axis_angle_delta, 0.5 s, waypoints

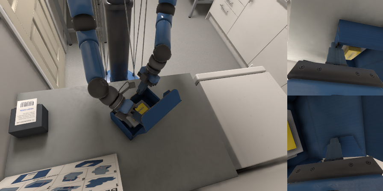R 631 -60 143, 57 67 -48, 46 22 86, 0. L 443 -13 69, 22 -41 -88, 89 45 1, 3. Base. Camera 846 -206 756, -46 25 -85, 29 95 12

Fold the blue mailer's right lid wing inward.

right position: -7.1 -3.3 0.8; rotation: -0.47 0.84 -0.27 3.4; gripper: 4.0
left position: -0.4 0.8 1.4; rotation: -0.27 0.93 -0.24 0.9; gripper: 2.0
base: 0.0 0.0 0.0
